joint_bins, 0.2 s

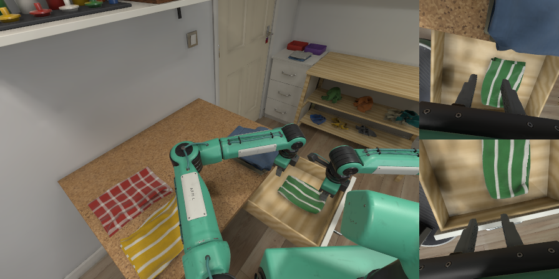R joints 96 45 -87 131 91 -97 38, 432 -170 871, 11 -9 -99, 74 -66 14, 39. L joints 94 16 -86 100 87 -91 133, 551 -35 877, 14 -4 -99, 75 -65 13, 41. Torso joints 470. Base. Camera -10 248 1555, 75 2 -66, -2 -100 -4

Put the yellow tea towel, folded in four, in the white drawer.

128 128 128 128 128 128 128 92 128 128 128 128 128 128 128 95 128 128 128 141
